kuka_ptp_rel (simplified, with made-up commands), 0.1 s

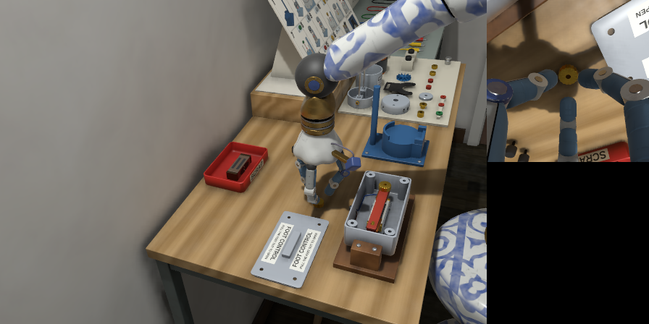R joints -9 13 1 112 0 55 -20, 451 65 37, 0 0 -100, 87 50 0, 25, tips 0 -20 147, 18 10 147, -18 10 146. Torso joints 415. Base. Camera 235 748 638, 39 -71 -59, -90 -42 -10

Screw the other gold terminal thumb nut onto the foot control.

PTP_REL {A1 -0.02, A2 0.51, A3 0.05, A4 0.54, A5 -0.03, A6 -1.05, A7 0.09}
GRIP(30.1)
SET_thumb({thumb_x 0.0, thumb_y -1.5, thumb_z 0.0})
SET_index({index_x 1.0, index_y 1.1, index_z 0.0})
SET_middle({middle_x -2.3, middle_y 1.2, middle_z -0.4})
